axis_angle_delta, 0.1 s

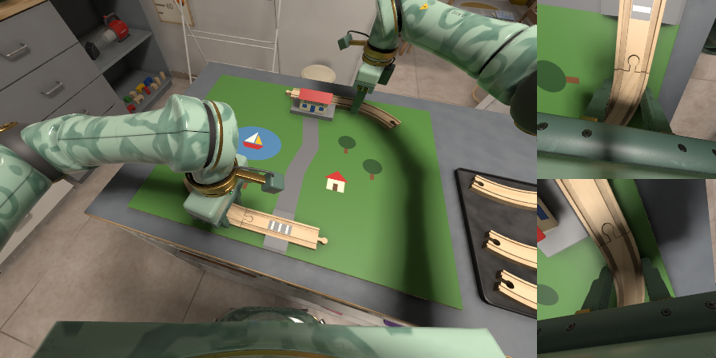R 679 -238 844, 1 -2 -100, 88 -47 2, 40. L 356 78 842, 0 0 -100, -93 37 0, 39. Base. Camera 200 1 1216, 53 1 -85, 1 -100 0

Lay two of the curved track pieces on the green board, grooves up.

right position: -0.1 0.0 -0.2; gripper: 0.0
left position: 0.0 0.0 -0.1; rotation: -0.46 0.73 -0.51 0.1; gripper: 2.9
base: 0.0 0.0 0.0
